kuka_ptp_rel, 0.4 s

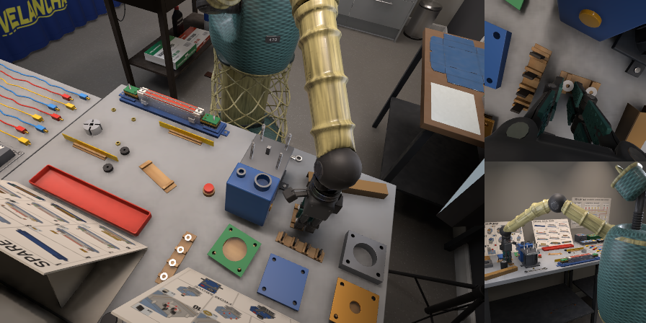R joints 123 -15 -7 66 16 -58 117, 935 -90 26, -1 0 -100, -89 46 0, 19. Torso joints 551. Base. Camera 1212 -364 668, -60 18 -78, 19 98 8

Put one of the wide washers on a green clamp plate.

PTP_REL {A1 4.01, A2 0.04, A3 0.05, A4 0.93, A5 0.04, A6 -3.10, A7 -0.27}
GRIP(0.0)
